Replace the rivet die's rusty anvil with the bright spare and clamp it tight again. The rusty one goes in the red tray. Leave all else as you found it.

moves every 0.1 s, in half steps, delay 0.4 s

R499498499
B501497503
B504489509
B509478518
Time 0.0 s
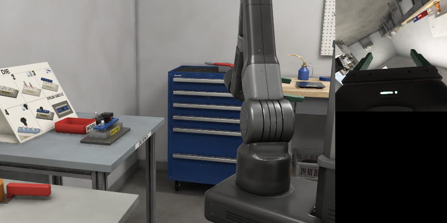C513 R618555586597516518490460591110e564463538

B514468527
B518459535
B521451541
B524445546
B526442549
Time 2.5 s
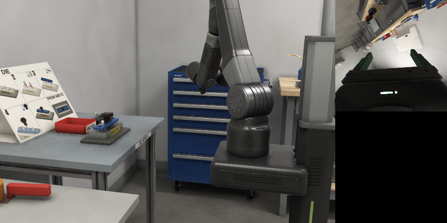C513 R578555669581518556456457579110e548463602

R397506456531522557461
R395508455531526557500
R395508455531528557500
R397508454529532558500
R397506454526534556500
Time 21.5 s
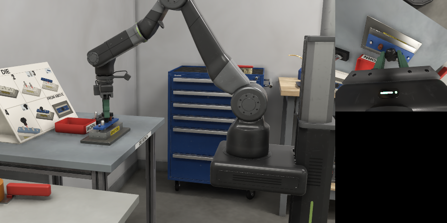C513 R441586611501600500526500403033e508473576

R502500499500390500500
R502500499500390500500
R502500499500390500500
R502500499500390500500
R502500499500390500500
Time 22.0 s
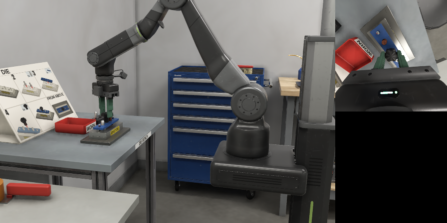C513 R441586611500600500580500440033e508473576

R502500499500390500500
R502498499500388500500
R502498499500388500500
R502498499500390500500
R502498499500390500500
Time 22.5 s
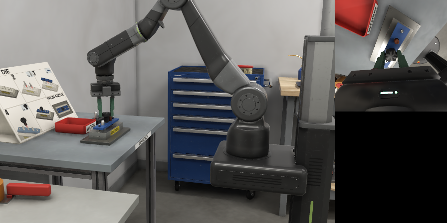C513 R441586611500600500592500538033e508473576

R502498499500390500500
R502498499500390500500
R502498499500390500500
R502498499500390500500
R502498499500390500500
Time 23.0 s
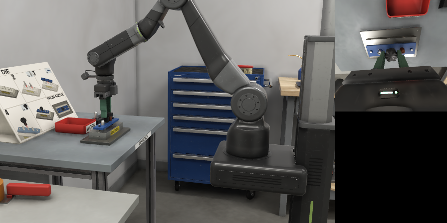C513 R441586611500600500513500599033e508473576

R502498499500390500500
R502498499500390500500
R502498499500390500500
R502498499500390500500
R502498499501390502500
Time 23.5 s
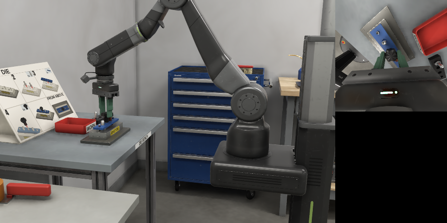C513 R441586610500600500415500553033e508473576

R502498499501400502500
R502498499500416500514
R502498499500450500513
R502498499501482502500
hold
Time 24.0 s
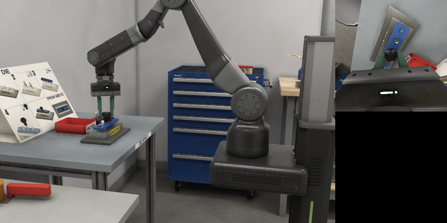C513 R441586610500600500407500463033e508473576

hold
hold
R502500499500506500500
R502500499500536500500
R502500499500570500500
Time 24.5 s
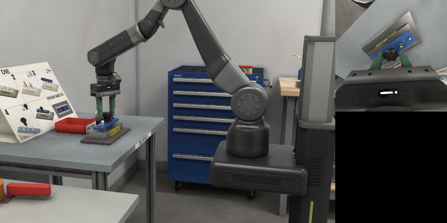C513 R441586610500600500429500429046e508473576

R502498499500592500500
R502498499500604500500
R502498499500610500500
R502498499500610500500
R502498499500610500500
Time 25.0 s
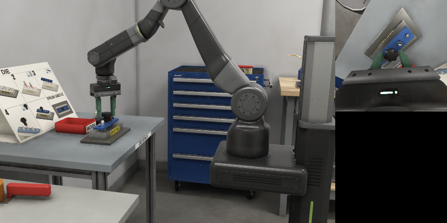C513 R441586610500600500413500451046e508473576

R502498499500610500500
R502500499500610500500
R502500499500610500500
R502498499500610500500
R502498499500610500500
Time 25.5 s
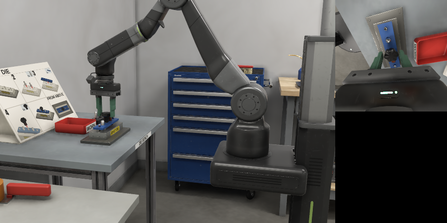C513 R441586611500600500418500557046e508473576

R502498499500610500500
R502498499500610500500
R502498499500610500500
R502500499501610502500
R502500499501610502500
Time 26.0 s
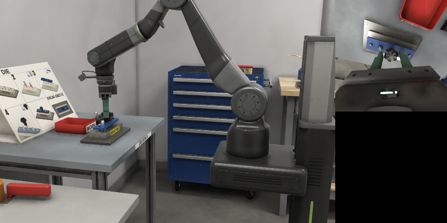C513 R441586610500600500508500600046e508473576

R502498499500610500500
R502498499500610500500
R500498500500610500500
R502498499500610500500
R502498499501610502500
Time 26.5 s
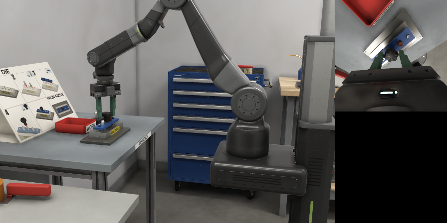C513 R441586610500600501585500553046e508473576

R502498499501610502500
R502498499500608500500
R502500499500600500500
R502500499501586502500
R502498499501550502500
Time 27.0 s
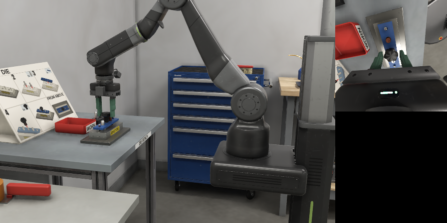C513 R441586610500600500583500444046e508473576

R502498499500516500500
hold
R502498499500500500478
R502498499
hold
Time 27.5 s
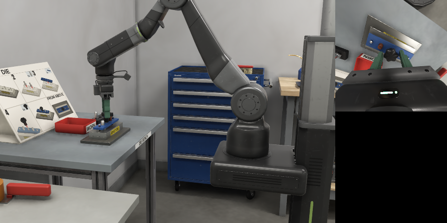C513 R441586610500600500526500403046e508473576

hold
hold
hold
R502500499500464500500
R502500499500426500500
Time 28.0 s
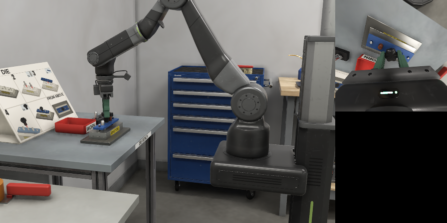C513 R441586611500600500526500403033e508473576

R502498499500406500500
R502498499500396500500
R502498499500390500500
R502498499500390500500
R502498499500390500500
R502498499500390500500
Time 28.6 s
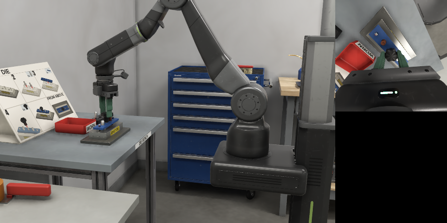C513 R441586611500600500573500432033e508473576

R502498499500390500500
R502498499500390500500
R502498499500390500500
R502498499500388500500
R502498499500388500500
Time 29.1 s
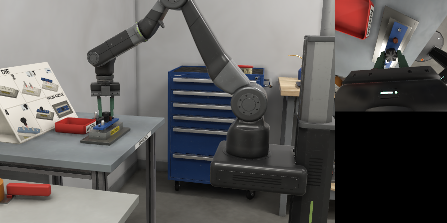C513 R441585611500600500592500538033e508473576

R502498499500390500500
R502498499500390500500
R502498499500390500500
R502498499500390500500
R502498499500390500500
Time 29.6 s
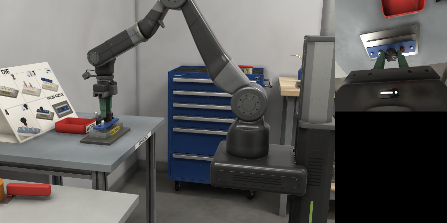C513 R441585611500600500513500599033e508473576

R502498499500390500500
R502498499500390500500
R502498499500390500500
R502498499500390500500
R502498499501390502500
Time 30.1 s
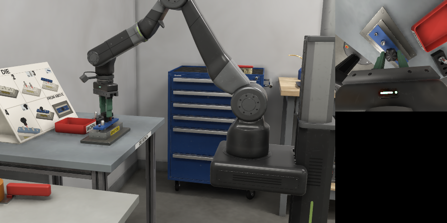C513 R441585611500600500421500561033e508473576

R502498499501390502500
R502498499500400500500
R502498499500416500514
R502498499501450502513
R502498499500482500500
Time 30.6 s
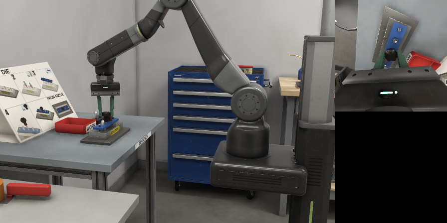C513 R441585611500600500404500473033e508473576

hold
hold
hold
R502500499501506502500
R502500499501536502500
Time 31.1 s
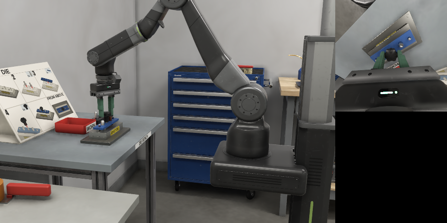C513 R441585611500600500429500429046e508473576

R502498499500570500500
R502498499500592500500
R502498499500604500500
R502498499500610500500
R502500499500610500500
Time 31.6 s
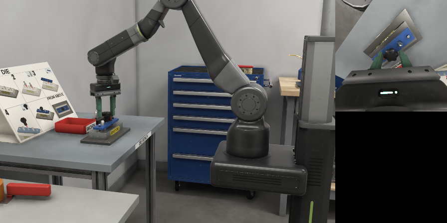C513 R441585611500600500413500451046e509473576

R502500499500610500500
R502498499500610500500
R502498499500610500500
R502498499500610500500
R502498499500610500500
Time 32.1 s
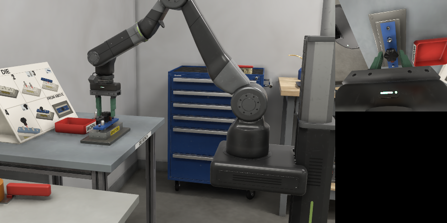C513 R441585611500600500408500539046e509473576

R502498499500610500500
R502500499500610500500
R502500499500610500500
R502498499501610502500
R502498499501610502500
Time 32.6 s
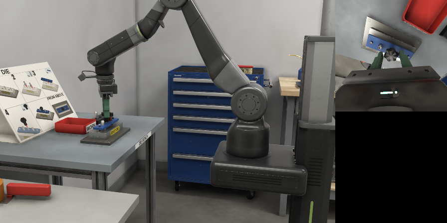C513 R441585611500600500497500600046e508473576

R502498499500610500500
R502500499500610500500
R502498499500610500500
R502498499498610501500
R502498499501610502500
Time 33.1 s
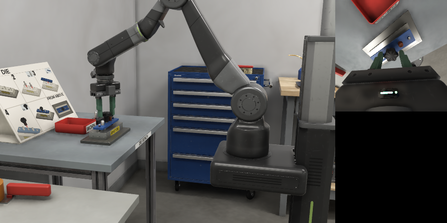C513 R441585610500600501579500561046e509472576

R502498499500610500500
R502498499500610500500
R500500500500608500500
R502500499500600500500
R502498499501586502500
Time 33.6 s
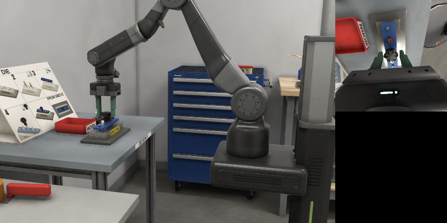C513 R441585610501600500588499453046e508473576

R502498499501550502500
R502498499500516500500
hold
R502498499500500500478
R502498499
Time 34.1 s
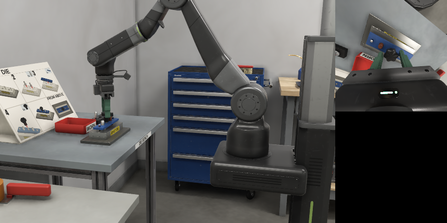C513 R441585610500600500527500404046e508473576

hold
hold
hold
hold
R502498499500464500500
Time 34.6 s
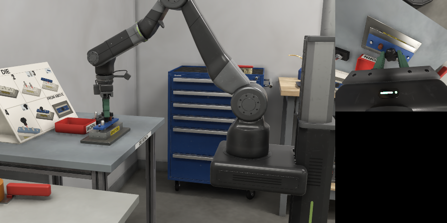C513 R441585611500600500526499403033e508473576

R502498499500426500500
R502498499500406500500
R502498499500396500500
R502498499500390500500
R502498499500390500500
R502498499500390500500
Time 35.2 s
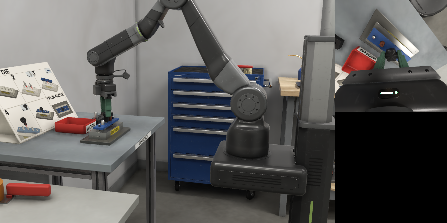C513 R441585611501600500566499425033e508473576

R502498499500390500500
R502496499500390500500
R502496499500390500500
R502496499500388500500
R502496499500388500500
